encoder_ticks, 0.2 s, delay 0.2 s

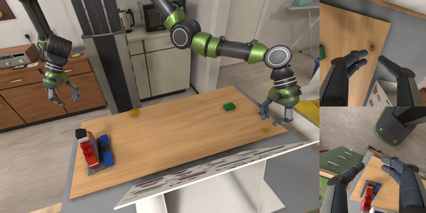R joints -32 -21 136 -41 -103 -112, 318 -152 139, 0 0 -100, -65 76 0, 37, tips 0 -28 146, 12 27 146, -12 27 146. L joints 47 37 52 24 -56 143, 560 676 78, 0 -2 -100, 96 29 0, 24, tips 0 21 145, 12 -20 146, -12 -20 147. Torso joints 728. Camera 941 230 547, -76 4 -64, 13 99 -9
1678,1804,3592,1583,870,776,37,0,-28,146,12,27,146,-12,27,146,2581,2471,2643,2316,1410,3674,24,0,21,145,12,-20,146,-12,-20,147,728

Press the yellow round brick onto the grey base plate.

1678,1804,3592,1582,870,776,37,0,-27,145,12,27,146,-12,26,146,2578,2476,2615,2289,1450,3704,23,0,21,145,12,-20,147,-12,-19,147,728
